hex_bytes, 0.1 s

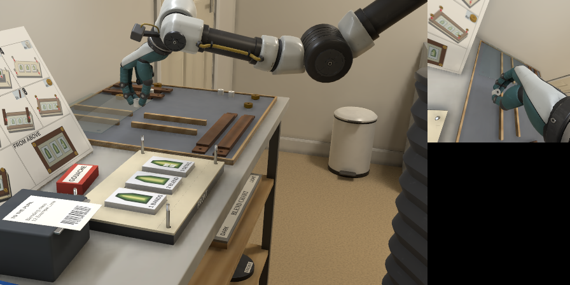R -162 329 1138, 0 100 0, -81 0 58, 10, tips 15 34 124, 23 59 125, 6 58 124, -10 43 56, -22 42 51. Base. Camera 434, 1 35 94, 100 -3 0

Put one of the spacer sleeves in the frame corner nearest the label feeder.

8087F77F9800800800FFF80080080080080080080080080080080080080080080087C8DB8B4
